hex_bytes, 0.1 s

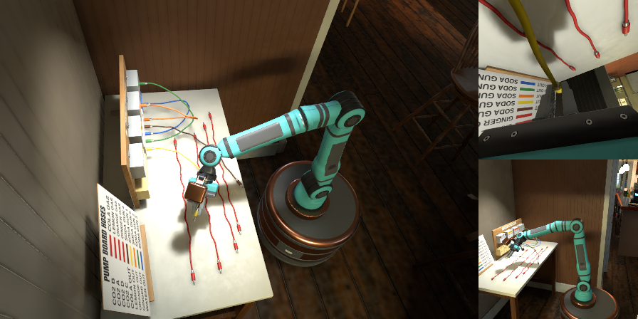R -30 1096 532, -17 67 -72, 97 -1 -23, 13. Camera 1229, 10 81 58, 99 -12 0

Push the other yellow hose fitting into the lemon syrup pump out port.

7F27696F089380188DFF6
